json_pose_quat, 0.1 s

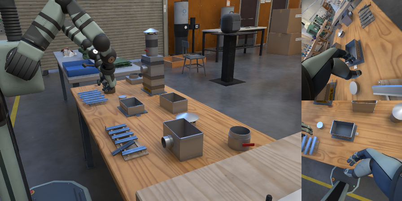R 382 -138 212, -48 69 -54, 66 -12 -74, 18, tips 13 24 105, 20 54 105, 5 54 105, -9 33 56. L 470 136 139, -1 0 -100, -45 90 1, 32, tips 13 -17 105, 20 -61 105, 5 -61 105, -9 -34 56. Base. Camera 134 -1212 521, 40 85 -34, 90 -44 -4
{"right": {"position": [0.382, -0.138, 0.212], "rotation": [0.477, -0.748, -0.461, 0.028], "gripper": 0.018, "thumb": [0.013, 0.024, 0.105], "index": [0.020, 0.054, 0.105], "middle": [0.005, 0.054, 0.105], "ring": [-0.009, 0.033, 0.056]}, "left": {"position": [0.470, 0.136, 0.139], "rotation": [0.004, 0.229, -0.973, -0.003], "gripper": 0.032, "thumb": [0.013, -0.017, 0.105], "index": [0.020, -0.061, 0.105], "middle": [0.005, -0.061, 0.105], "ring": [-0.009, -0.034, 0.056]}, "base": [0.000, 0.000, 0.000]}

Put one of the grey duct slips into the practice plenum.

{"right": {"position": [0.393, -0.092, 0.193], "rotation": [0.531, -0.743, -0.407, 0.028], "thumb": [0.013, 0.023, 0.105], "middle": [0.005, 0.055, 0.105]}, "left": {"position": [0.469, 0.157, 0.114], "rotation": [0.004, 0.152, -0.988, -0.003], "thumb": [0.013, -0.016, 0.105], "ring": [-0.009, -0.033, 0.056]}}
